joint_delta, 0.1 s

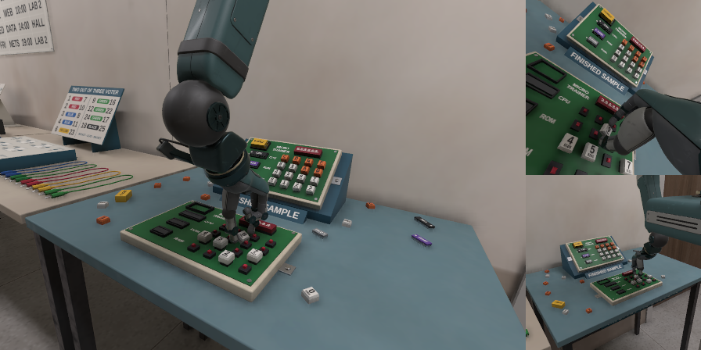R joints 5 73 131 -60 5, 399 -12 42, 0 5 -100, 99 -16 -1, 14, tips 15 26 125, 15 67 125, 7 44 74. Torso joints 842. Base. Camera 63 -249 272, 82 50 -29, 53 -85 5

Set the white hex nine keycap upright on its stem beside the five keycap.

R499504496503499501t500501500i500500500m500500499 B500500500
